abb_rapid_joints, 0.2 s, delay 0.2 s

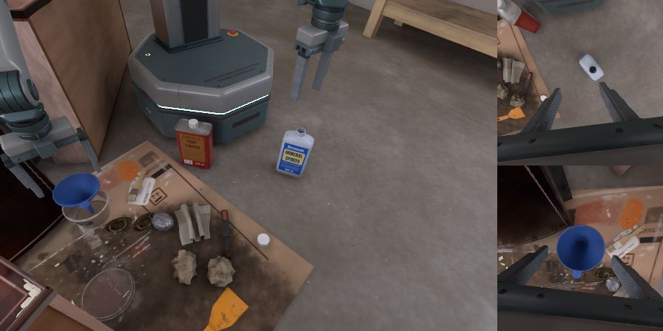R joints -10 42 -13 59 52 -50 -15, 276 -611 178, 0 0 -100, 0 100 0, 128. L joints 22 -4 -38 79 10 -99 39, 521 -19 372, 0 0 -100, 0 100 0, 77. Torso joints 479. Camera 880 -560 748, -47 47 -74, 64 77 8
T_ROB_R: MoveAbsJ [-9.8,42.1,-12.9,59.2,52.5,-49.9,-15.3], vmax, fine, tool0;
T_ROB_R: g_MoveTo 128.0;
T_ROB_L: MoveAbsJ [22.1,-4.2,-38.0,79.3,10.4,-99.3,38.7], vmax, fine, tool0;
T_ROB_L: g_MoveTo 76.6;
Set_torso [478.9];

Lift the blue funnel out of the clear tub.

T_ROB_R: MoveAbsJ [0.2,35.2,-14.7,37.0,55.8,-42.1,-29.8], vmax, fine, tool0;
T_ROB_L: MoveAbsJ [22.0,-4.2,-38.0,79.4,10.3,-99.4,38.7], vmax, fine, tool0;
T_ROB_L: g_MoveTo 33.6;
